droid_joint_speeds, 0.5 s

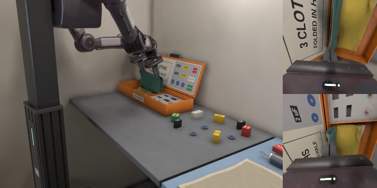R joints 34 -8 -41 56 -3 -74 -36, 604 37 946, 33 -6 -94, -93 16 -34, 3. L joints 22 -8 5 72 18 -73 59, 632 206 952, 34 -6 -94, -93 16 -34, 2. Torso joints 911. Base. Camera -460 -1049 1278, 63 73 -29, 76 -65 1

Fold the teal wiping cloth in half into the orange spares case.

[0.00, 0.00, 0.00, 0.01, 0.00, 0.00, 0.00, 0.97, 0.00, 0.00, 0.00, -0.01, 0.00, 0.01, 0.00, 0.97, 0.000, 0.000, 0.000, 0.000]
